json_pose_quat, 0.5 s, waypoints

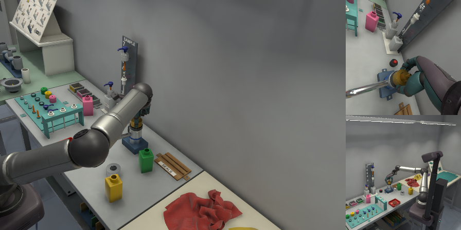R 614 -84 145, -1 -1 -100, 79 61 -1, 44, tips 14 17 124, 24 76 125, 6 76 126, -9 40 61, -20 40 55. Base. Camera -160 -702 857, 72 41 -55, 56 -82 13
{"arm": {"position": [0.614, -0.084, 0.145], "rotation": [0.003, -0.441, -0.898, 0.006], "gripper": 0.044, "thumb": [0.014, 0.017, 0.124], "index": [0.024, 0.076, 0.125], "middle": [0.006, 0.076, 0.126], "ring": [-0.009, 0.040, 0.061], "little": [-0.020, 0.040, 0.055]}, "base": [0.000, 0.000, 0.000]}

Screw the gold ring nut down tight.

{"arm": {"position": [0.614, -0.082, 0.144], "rotation": [0.003, -0.854, -0.520, 0.004], "gripper": 0.029, "thumb": [0.016, 0.032, 0.122], "index": [0.023, 0.068, 0.124], "middle": [0.006, 0.068, 0.123], "ring": [-0.010, 0.040, 0.058], "little": [-0.020, 0.040, 0.053]}}
